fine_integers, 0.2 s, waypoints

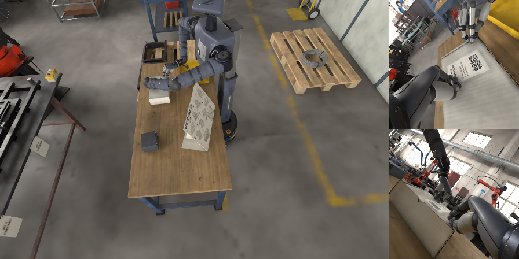R 373 -231 89, 72 18 -67, 65 17 74, 0, tips 15 43 123, 24 51 126, 5 51 125, -10 41 60, -22 41 55. L 512 -138 68, 0 0 -100, 13 99 0, 0, tips 34 -65 102, 20 -42 64, 5 -40 64, -10 -37 59, -22 -38 54. Base. Camera 591 1082 1280, -17 -50 -85, -92 40 -6
37334,-23128,8876,15224,19653,8661,0,1460,4303,12310,2396,5088,12580,537,5130,12478,-1008,4137,6041,-2161,4053,5457,51220,-13835,6791,-2072,-31337,26,0,3408,-6534,10168,2032,-4168,6382,516,-3987,6364,-959,-3729,5922,-2163,-3792,5431,0,0,0

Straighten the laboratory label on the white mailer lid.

37350,-23140,8812,15227,19655,8663,0,1454,4535,12227,2391,4972,12473,538,5119,12441,-1016,4146,6053,-2119,4051,5458,50614,-13549,6417,-2119,-31340,-59,0,3556,-6173,10558,2037,-4147,6400,514,-3989,6354,-965,-3733,5908,-2138,-3737,5506,-1,-1,2
